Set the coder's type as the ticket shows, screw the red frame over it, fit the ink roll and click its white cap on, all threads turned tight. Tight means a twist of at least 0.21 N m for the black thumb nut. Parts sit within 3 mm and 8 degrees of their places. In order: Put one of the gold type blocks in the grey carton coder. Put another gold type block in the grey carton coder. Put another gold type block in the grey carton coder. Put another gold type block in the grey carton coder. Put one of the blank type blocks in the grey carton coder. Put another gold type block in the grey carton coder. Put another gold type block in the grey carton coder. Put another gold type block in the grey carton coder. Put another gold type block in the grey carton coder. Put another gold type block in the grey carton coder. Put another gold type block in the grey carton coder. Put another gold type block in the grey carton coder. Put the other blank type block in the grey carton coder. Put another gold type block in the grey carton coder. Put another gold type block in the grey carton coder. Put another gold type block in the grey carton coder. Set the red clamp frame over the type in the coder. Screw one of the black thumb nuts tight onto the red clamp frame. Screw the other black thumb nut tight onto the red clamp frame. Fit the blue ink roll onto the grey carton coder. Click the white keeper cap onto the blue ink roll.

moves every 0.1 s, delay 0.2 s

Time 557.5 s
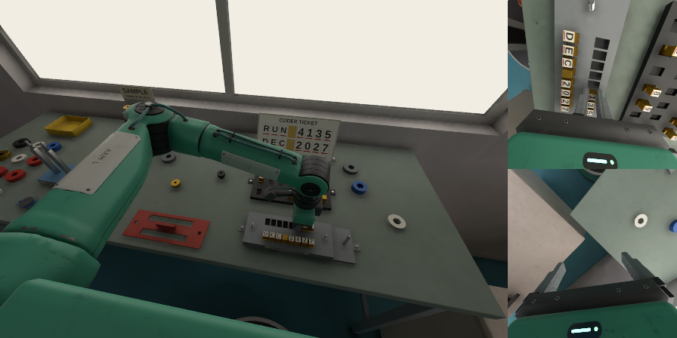C546 R652586294500600500430500572110e661555205 L532634320499600500518500598015e444563340

hold
hold
L499494499
L499483500
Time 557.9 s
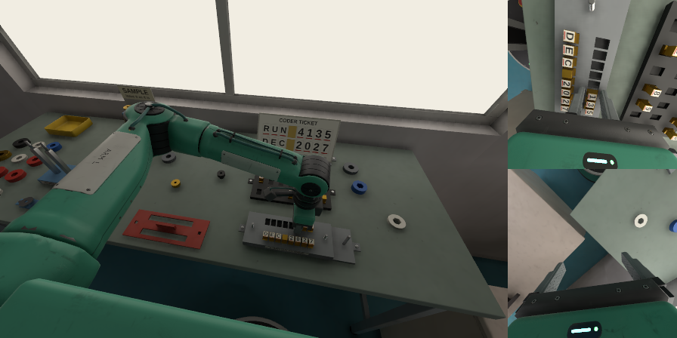C546 R652586294500600500430500572110e661555205 L532634320499600500518500598030e444563340

L502477503
L506479509e506487500
L513486519e510489500
L521493529
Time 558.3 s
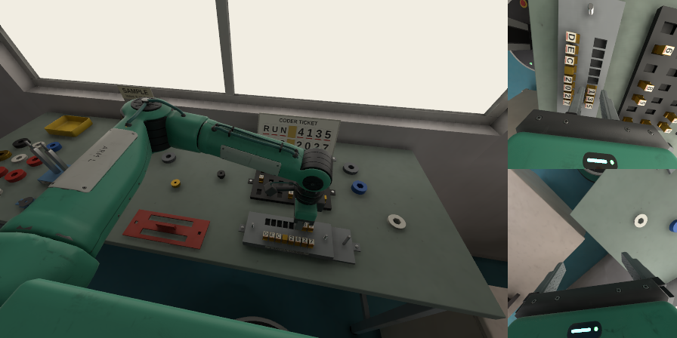C546 R652586294500600500430500572110e661555205 L533628321499600500518500598030e444560341

L526498536
L528498539
L529499540
L529499540
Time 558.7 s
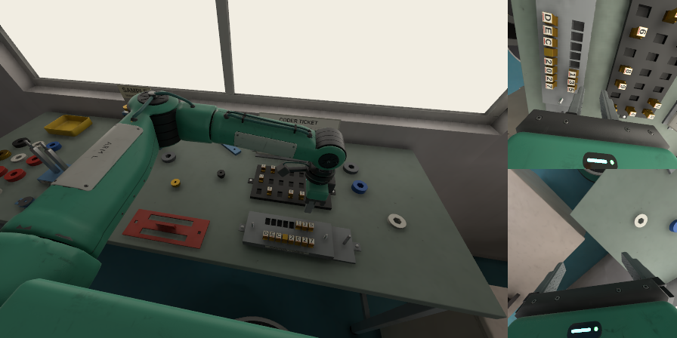C546 R652585294500600500430500572110e661555205 L542624333499600500518500598030e450557340

L526501536e531503493
Re500498501 L522503531e529502493
L516509522
L508516512
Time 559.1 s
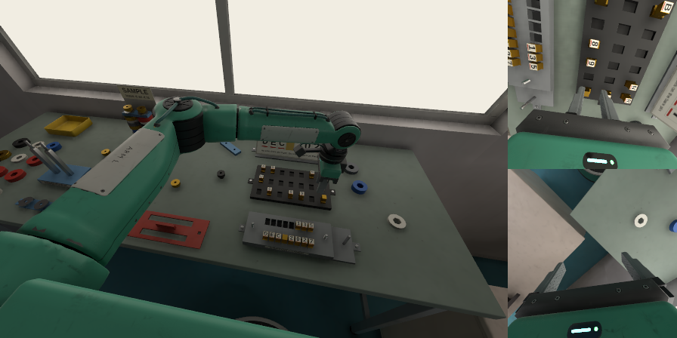C546 R652586294500600500430500572110e661555205 L554625350499600499518501598030e463560338

L503519505
L500520501
L499514500
L499506499
